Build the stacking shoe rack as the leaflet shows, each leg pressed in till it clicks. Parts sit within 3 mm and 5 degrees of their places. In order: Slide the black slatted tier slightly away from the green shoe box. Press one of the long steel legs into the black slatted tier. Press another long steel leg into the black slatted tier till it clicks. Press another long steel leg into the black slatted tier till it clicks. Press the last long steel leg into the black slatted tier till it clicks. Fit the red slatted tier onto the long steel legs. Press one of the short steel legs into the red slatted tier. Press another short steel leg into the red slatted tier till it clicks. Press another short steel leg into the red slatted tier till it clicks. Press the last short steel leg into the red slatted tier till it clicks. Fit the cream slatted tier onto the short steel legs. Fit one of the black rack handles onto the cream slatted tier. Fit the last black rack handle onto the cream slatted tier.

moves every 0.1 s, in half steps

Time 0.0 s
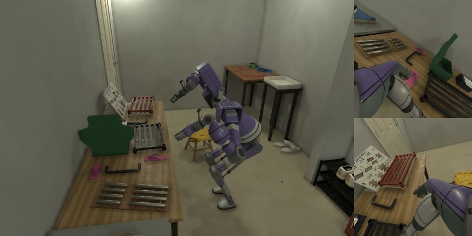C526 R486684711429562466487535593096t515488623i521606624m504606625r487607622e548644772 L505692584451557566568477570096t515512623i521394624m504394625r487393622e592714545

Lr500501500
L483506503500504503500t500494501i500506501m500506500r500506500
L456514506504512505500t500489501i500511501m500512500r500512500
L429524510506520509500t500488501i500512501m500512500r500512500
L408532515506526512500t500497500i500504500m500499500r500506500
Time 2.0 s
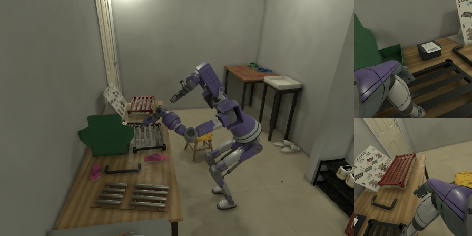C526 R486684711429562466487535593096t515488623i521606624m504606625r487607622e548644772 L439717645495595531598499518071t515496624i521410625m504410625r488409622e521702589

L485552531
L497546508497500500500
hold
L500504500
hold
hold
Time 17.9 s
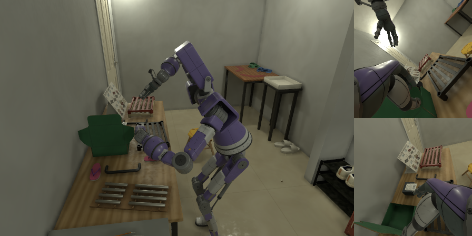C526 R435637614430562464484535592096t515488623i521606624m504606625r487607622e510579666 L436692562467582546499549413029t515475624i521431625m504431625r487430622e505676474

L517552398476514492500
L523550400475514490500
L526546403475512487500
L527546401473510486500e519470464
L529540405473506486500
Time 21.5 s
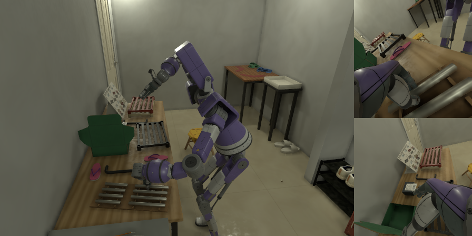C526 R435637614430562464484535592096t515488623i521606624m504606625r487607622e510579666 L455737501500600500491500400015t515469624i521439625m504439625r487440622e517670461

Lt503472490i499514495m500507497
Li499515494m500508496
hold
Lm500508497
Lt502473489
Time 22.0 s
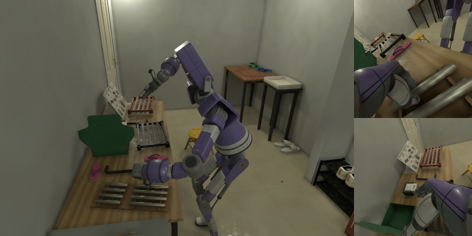C526 R435637614430562464484535592096t515488623i521606624m504606625r487607622e510579666 L455737501500600500491500400014t515469624i520440625m504440625r488440622e517670461

hold
hold
L501472506500500503500
L501446516501500506500
L504444550505504514500
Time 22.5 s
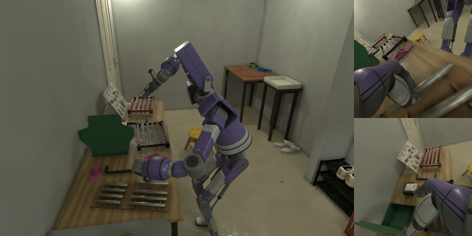C526 R435637614430562464484535592096t515488623i521606624m504606625r487607622e510579666 L455730504497600501491500400014t516468624i520439625m503440625r488441622e518668459

L509454586511508523500
L513462605512510528500e514502495
L513464605513510529500
L511466607513510529500
L511468607513510529500
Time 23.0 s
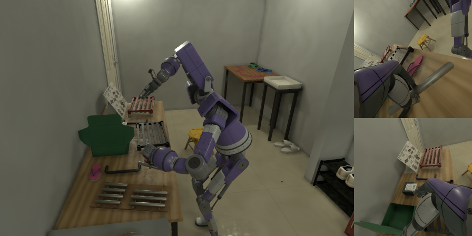C526 R435637614430562464484535592096t515488623i521606624m504606625r487607622e510579666 L457720531472595512481507402014t516468624i520439625m503440625r488441622e521670459

L511468607512510531500
L512468610514510532500
L511470607513510529500
L510468609513510529500t500474490i500517494m501508497
L510468609512510531500
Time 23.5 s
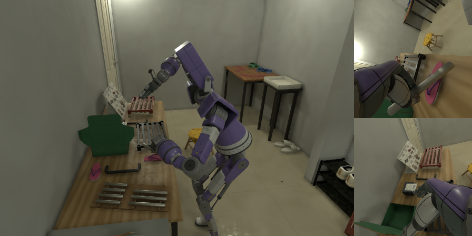C526 R435637614430562464484535592096t515488623i521606624m504606625r487607622e510579666 L458712558451584525470511405014t516468624i520439625m504440625r488441622e517678466

L510470606512510531500
L510470609512510531500
L511468607515510531500
L515470602515512531500
L517472599514512532500
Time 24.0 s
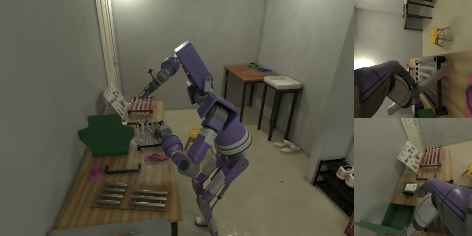C526 R435637614430562464484535592096t515488623i521606624m504606625r487607622e510579666 L461702589432561540457511410014t516468624i521439626m504440625r488441622e512689482

L523480581513512534500
L531486567516514536500
L538490547517514535500
L541494535515514533500
L543496533515516533500t499474490i500516494r500503499
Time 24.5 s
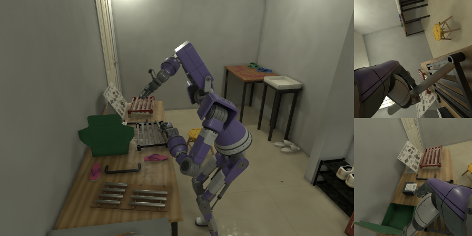C526 R435637614430562464484535592096t515488623i521606624m504606625r487607622e510579666 L468698604423534554445508417014t516468624i521439626m504440625r488441622e516695490

L541496532515516533500
L539496531515514533500
L538498530517514532500
L531504525512512524500
L520510517507508517500
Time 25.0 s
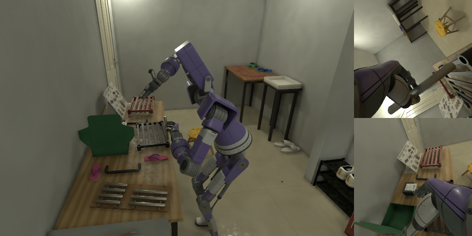C526 R435637614430562464484535592096t515488623i521606624m504606625r487607622e510579666 L479697613426503567433501426014t516468624i522439626m504440625r487440622e515695490

L510510510503504510500
hold
L500500500500502500500
hold
hold
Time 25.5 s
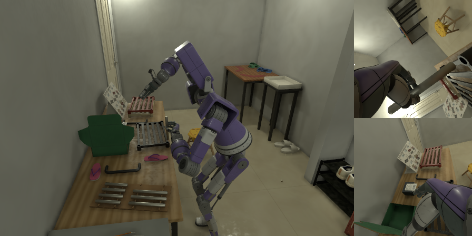C526 R435637614430562464484535592096t515488623i521606624m504606625r487607622e510579666 L480697613427500568432500427014t516468624i522439626m504440625r487440622e514694491

L499508502499500502500
L499516502496500502500
L499522504495500504500
L500522503
L499518502499500502500
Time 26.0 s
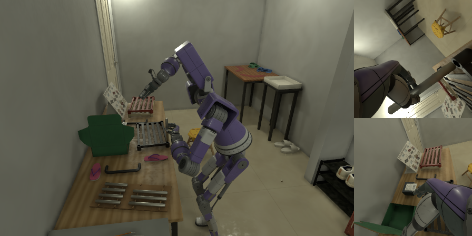C526 R435637614430562464484535592096t515488623i521606624m504606625r487607622e510579666 L479702614427500568432496427014t516468624i522439626m504440625r487440622e514694491

L498518499
L500516500
L500518500
L500510500
hold
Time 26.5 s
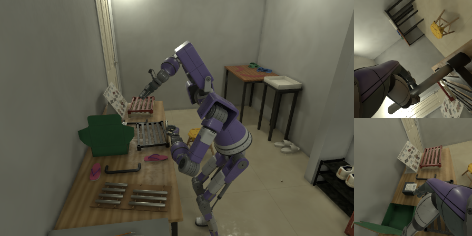C526 R435637614430562464484535592096t515488623i521606624m504606625r487607622e510579666 L479705614427500568432496427014t515469624i522439626m504440625r487440622e513694492

hold
L500502500t500468486i498519492m501510496r501505498
L500506500t504453471i497529485m501515492r501508497
L500510500t506447463i498534481m501518491r501509496
L500514500t507446462i498535480m500519490
L500514500m499519491
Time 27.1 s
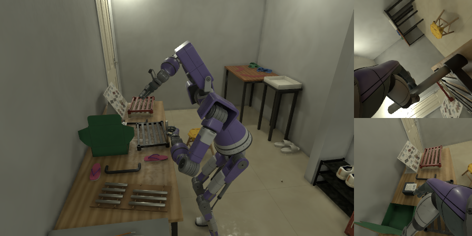C526 R435637614430562464484535592096t515488623i521606624m504606625r487607622e510579666 L479707614427500568432496427012t515467624i521440625m507440625r487440622e513694492

L500516500m498518491
L501522498
L500526497
L500530497
L498532496494498498500t511446461m496519490
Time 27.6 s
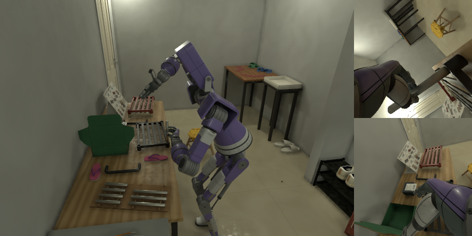C526 R435637614430562464484535592096t515488623i521606624m504606625r487607622e510579666 L480708615427498568432497427012t512468624i520440625m508440625r487440622e513694492

L498532496
hold
hold
hold
L501508498t507467487i500518493m504510496r501504499
L501496498t499500500i500501500m499500500r500501500
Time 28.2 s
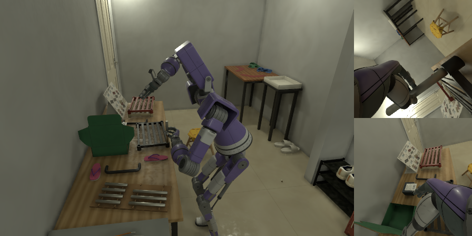C526 R435637614430562464484535592096t515488623i521606624m504606625r487607622e510579666 L479709614427499568432496427013t509468624i520440625m500440625r487441621e514695492

L500494500t500501500i500499500m499499500r500499500
Lt499501500i500499500m499498500r500498500
Lt499500499i500498500m499498500r500497500
Lt499501499i500498500m499497500r500497500
Lt502507499i500492499m500493499r500492500
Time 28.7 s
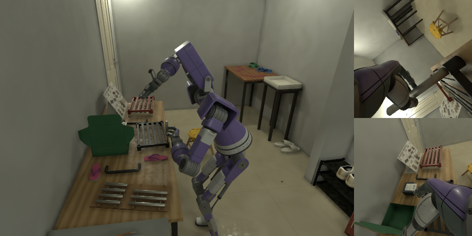C526 R435637614430562464484535592096t515488623i521606624m504606625r487607622e510579666 L479708614427500568432495427019t509472624i520438626m499438625r487439621e514695492

L504498498t505507500i501492500m502493500r500492500
L520490482t505504501i501495500
L534482463500500497500t504499501m503498500r501497500
L529488447495496489500m503500500
L515500439490490480500
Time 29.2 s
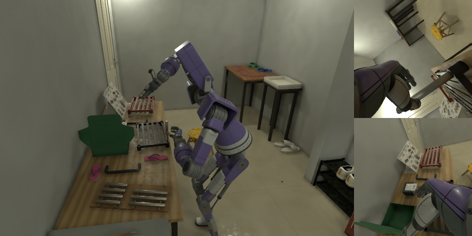C526 R435637614430562464484535592096t515488623i521606624m504606625r487607622e510579666 L484706607426504567433497426031t514477624i521430625m503430625r487430621e520695485

L495516442486488472500
L480528449483486468500
L474532454483486468500
L472532453482484467500
L472532453482484467500
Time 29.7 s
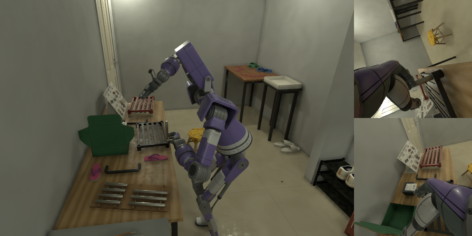C526 R435637614430562464484535592096t515488623i521606624m504606625r487607622e510579666 L480714593424534555443502418030t515476624i521430625m504431625r487430621e527693478

L474532454483486468500e504494488
L471532452483486468500
L471530447482486467500
L470522436483486468500
L469516421485486467500
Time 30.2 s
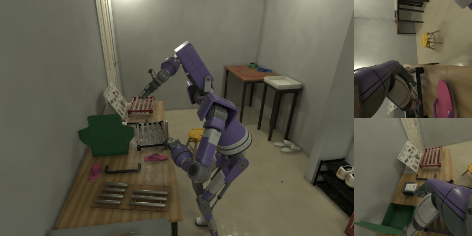C526 R435637614430562464484535592096t515488623i521606624m504606625r487607622e510579666 L473722578432563538455504411030t515476624i521430625m504431625r487430621e525689473

L469504406486486468500
L473496397488488469500
L474492392491488469500
L473490394491488471500
L471490393489488470500
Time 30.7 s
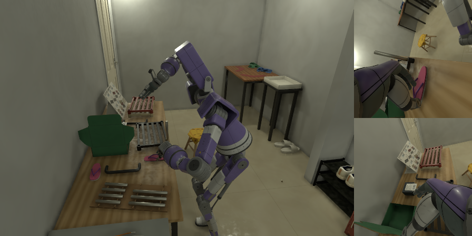C526 R435637614430562464484535592096t515488623i521606624m504606625r487607622e510579666 L466722550449583523467506406030t515476624i521430625m504431625r487430621e524672459

L473490394489488470500
L473490391489488470500
L473490391491488471500
L473492391491488471500
L471492390489488470500
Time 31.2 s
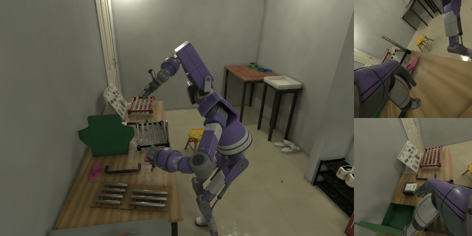C526 R435637614430562464484535592096t515488623i521606624m504606625r487607622e510579666 L460720521472595511479505402030t515476624i521430625m504431625r487430621e525662453

L471492393489488470500
L473494394489488470500
L471500393489488470500
L474512402490490473500
L485534439493494483500e469502515
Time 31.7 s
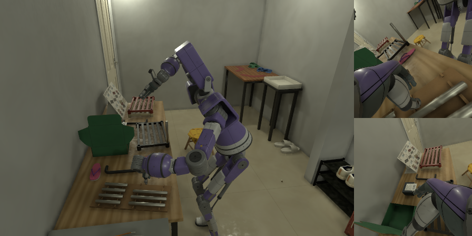C526 R435637614430562464484535592096t515488623i521606624m504606625r487607622e510579666 L454720493497600502490502401030t515476624i521430625m504431625r487430621e519660454

L494550478
L500538497
hold
hold
hold
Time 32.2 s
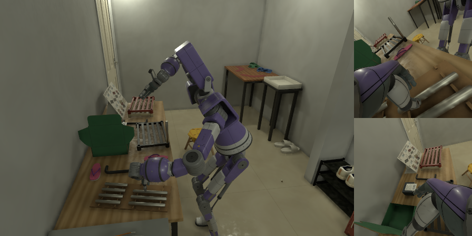C526 R435637614430562464484535592096t515488623i521606624m504606625r487607622e510579666 L454727490500600500491500400030t515476624i521430625m504431625r487430621e517661456

L499514502
L499528502
L500538500
L500536500
L500532500
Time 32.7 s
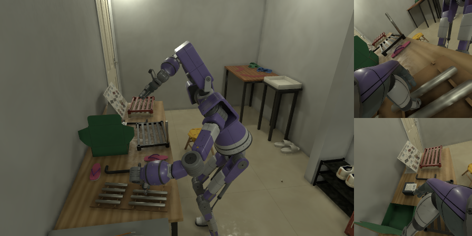C526 R435637614430562464484535592096t515488623i521606624m504606625r487607622e510579666 L453735490500600500491500400030t515476624i521430625m504431625r487430621e516664458

L500524500
hold
L500504500
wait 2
Lt500495500i500505500m500505500r500504500
hold
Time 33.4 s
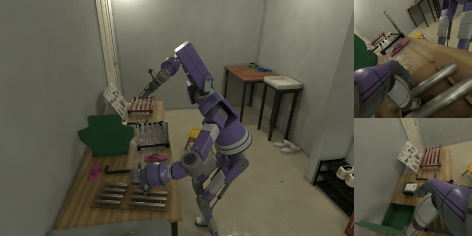C526 R435637614430562464484535592096t515488623i521606624m504606625r487607622e510579666 L453737490500600500491500400029t515475624i521431625m504432625r487431621e516666459

Lt500495500i500505500m500505500r500504500
Lt500495500i500505500m500505500r500504500
Lt500495500i500505500m500505500r500504500
Lt500495500i500505500m500505500r500504500
Lt500498499i500501499m500501499r500506500
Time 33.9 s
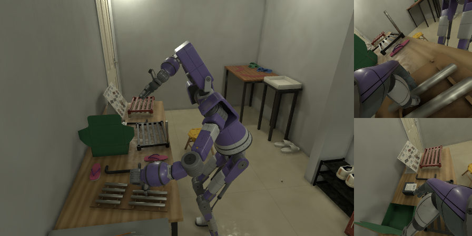C526 R435637614430562464484535592096t515488623i521606624m504606625r487607622e510579666 L453737490500600500491500400017t515471625i521439626m504439626r487438621e516666459

Lt501488496i500506498m500503498r500506500
Lt502477492i499511496m500505497
Lt503471489i499514495m500507497r501504499
Lt503473489r501505498
Li500514495m501508497
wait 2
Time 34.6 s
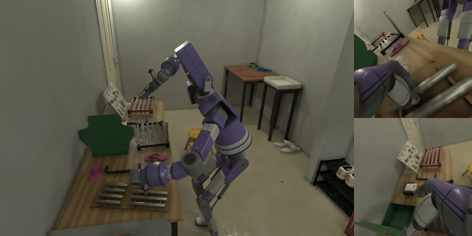C526 R435637614430562464484535592096t515488623i521606624m504606625r487607622e510579666 L453737490500600500491500400014t515469624i521440625m504440625r488440622e516666459

L499472504m500507497
L499446514500498503500
L494436545502500514500
L491444580505500524500
L489448601507500527500e513490489
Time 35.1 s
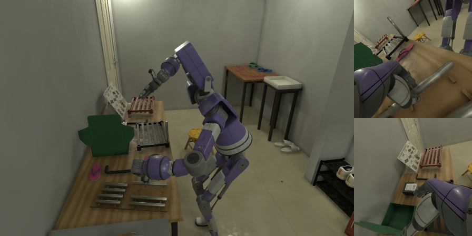C526 R435637614430562464484535592096t515488623i521606624m504606625r487607622e510579666 L452725499491600501491501400014t517468624i521439625m504440625r488441621e519662455

L488450605508500530500t500474490i499516494e506494495
L487452604509502531500e499500502
L488456602509502531500e493506507
L488456605508500530500
L488454605508500530500
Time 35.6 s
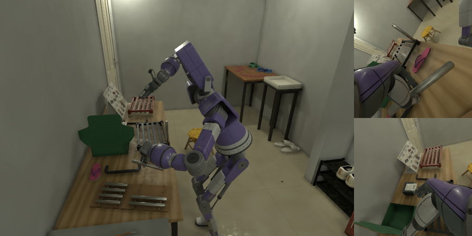C526 R435637614430562464484535592096t515488623i521606624m504606625r487607622e510579666 L448714524466594507490504401014t516468624i522439625m504440625r488441621e518663456

L489454603508500530500
L492456603508502530500
L497458606509502531500
L501460607509502531500
L506462608507502532500
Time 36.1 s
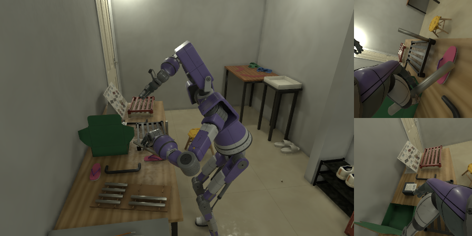C526 R435637614430562464484535592096t515488623i521606624m504606625r487607622e510579666 L445702552442580514487508401014t516468624i522439625m504440625r488441621e511669464

L506462608507502532500
L506462608508502533500t499474490
L504464607508500533500
L497470599507500535500
L487480589505502538500
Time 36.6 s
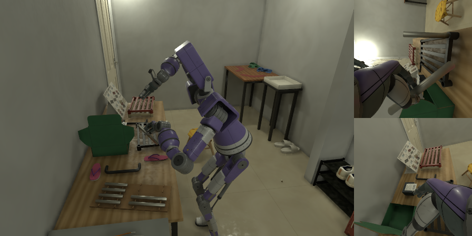C526 R435637614430562464484535592096t515488623i521606624m504606625r487607622e510579666 L445691583420557519483510402014t516468624i522439625m504440625r488441622e504683484

L474496573503502540500
L463512555502502541500
L455522542501502543500
L451526536501502543500
L451528534500502542500
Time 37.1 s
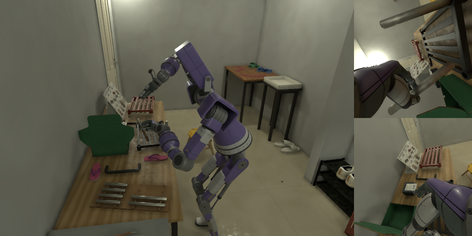C526 R435637614430562464484535592096t515488623i521606624m504606625r487607622e510579666 L435692599405523522479505402014t516468624i522439625m504440625r488441622e506693499

L453528530499500539500
L461532523499500532500
L474532516499500522500
L488520506499502512500
Lt499475490r500505498
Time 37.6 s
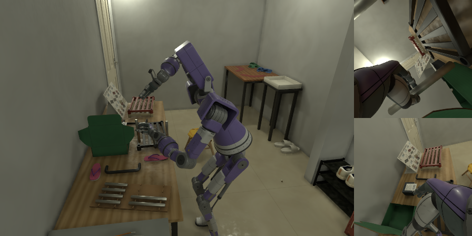C526 R435637614430562464484535592096t515488623i521606624m504606625r487607622e510579666 L426697604403500523477500403014t516468624i522439625m504440625r488441622e510698509

L498500499500500500500
hold
L498502499
L497510500494500501500
L496516502492500501500
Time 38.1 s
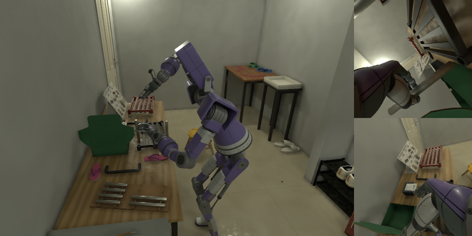C526 R435637614430562464484535592096t515488623i521606624m504606625r487607622e510579666 L426699604403500523477497403014t516469624i522439625m504440625r487441621e510698509

L496518502490500503500
L499518502492500501500
L499518502494500501500t498475491r501505498
L500518500
L500518500
